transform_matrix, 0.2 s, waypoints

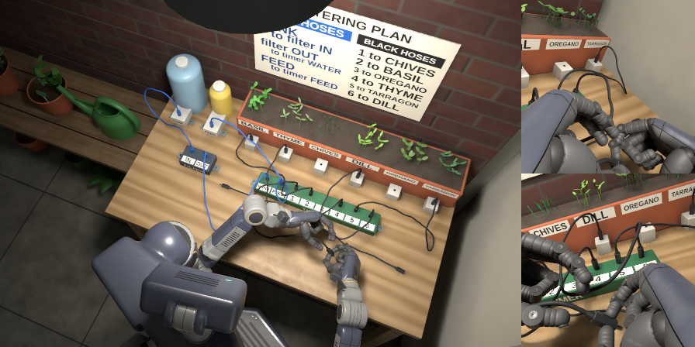R 457 -6 955, -5 77 -64, 100 6 0, 2, tips 17 34 106, 19 57 107, 6 45 63, -10 42 56, -22 42 51. L 455 19 1005, 2 -86 -52, -100 -3 2, 29, tips 15 -25 124, 24 -69 125, 6 -69 125, -10 -40 66, -21 -39 59. Base. Camera 61 -193 2372, 26 34 -91, 77 -63 -2
right matrix: -0.042 0.998 -0.049 0.457 0.638 0.065 0.767 -0.006 0.769 0.001 -0.639 0.955; gripper: 0.002; thumb: 0.017 0.034 0.106; index: 0.019 0.057 0.107; middle: 0.006 0.045 0.063; ring: -0.010 0.042 0.056; little: -0.022 0.042 0.051
left matrix: 0.030 -0.999 0.019 0.455 -0.515 -0.032 -0.857 0.019 0.857 0.016 -0.515 1.005; gripper: 0.029; thumb: 0.015 -0.025 0.124; index: 0.024 -0.069 0.125; middle: 0.006 -0.069 0.125; ring: -0.010 -0.040 0.066; little: -0.021 -0.039 0.059
base: 0.000 0.000 0.000

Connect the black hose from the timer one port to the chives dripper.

right matrix: -0.038 0.998 -0.047 0.457 0.632 0.060 0.772 -0.005 0.774 -0.001 -0.634 0.955; gripper: 0.000; thumb: 0.018 0.041 0.103; index: 0.019 0.051 0.104; ring: -0.011 0.042 0.056; little: -0.021 0.042 0.051
left matrix: 0.029 -0.999 0.020 0.455 -0.514 -0.032 -0.857 0.018 0.857 0.015 -0.515 1.005; middle: 0.006 -0.068 0.125; ring: -0.010 -0.040 0.065; little: -0.021 -0.039 0.060
